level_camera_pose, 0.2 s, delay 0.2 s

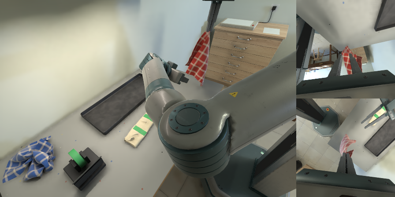R 289 231 747, -4 100 3, -99 -4 13, 2. L 154 415 593, 60 61 52, -65 0 76, 30. Base. Camera 1378, -3 67 74, 100 5 0
R572558437496600503401496513002 L539604398560561552435500576030 B500500500

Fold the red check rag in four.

R572559437498600502400498494000 L541604403565559548440500580030
